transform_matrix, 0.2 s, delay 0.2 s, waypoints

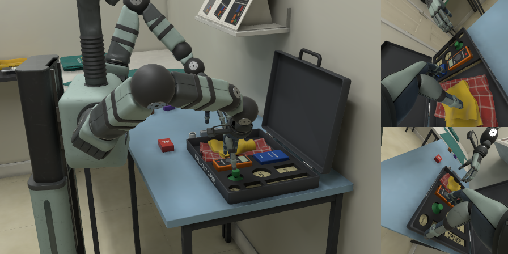R 425 -142 925, 0 0 -100, -6 100 0, 81, tips 13 -10 103, 18 89 104, 4 89 105, -11 90 102. L 415 130 926, 8 0 -100, -61 79 -5, 77, tips 12 5 105, 18 -84 105, 3 -84 106, -11 -84 102. Base. Camera 257 -1296 1484, 5 93 -37, 100 -6 -2
right matrix: -0.998 -0.055 -0.003 0.425 -0.055 0.998 0.001 -0.142 0.003 0.001 -1.000 0.925; gripper: 0.081; thumb: 0.013 -0.010 0.103; index: 0.018 0.089 0.104; middle: 0.004 0.089 0.105; ring: -0.011 0.090 0.102
left matrix: -0.788 -0.610 0.081 0.415 -0.612 0.790 -0.001 0.130 -0.063 -0.050 -0.997 0.926; gripper: 0.077; thumb: 0.012 0.005 0.105; index: 0.018 -0.084 0.105; middle: 0.003 -0.084 0.106; ring: -0.011 -0.084 0.102
base: 0.000 0.000 0.000

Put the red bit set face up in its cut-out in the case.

right matrix: -0.998 -0.059 -0.007 0.391 -0.059 0.998 0.001 -0.093 0.007 0.001 -1.000 0.922; thumb: 0.012 -0.010 0.103; index: 0.018 0.089 0.105; ring: -0.010 0.090 0.102
left matrix: -0.681 -0.731 0.046 0.391 -0.731 0.682 0.016 0.207 -0.043 -0.023 -0.999 0.925
base: 0.000 0.000 -0.001
